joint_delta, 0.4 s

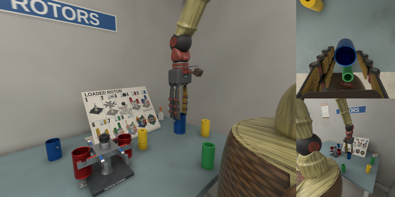R joints -10 -6 38 117 -2 30 -5, 406 64 187, 0 -2 -100, 29 -96 2, 51. Torso joints 280. Base. Camera -45 396 349, 91 -38 -18, -39 -92 -2

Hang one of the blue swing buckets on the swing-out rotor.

R383535472440517550608495 B500500500
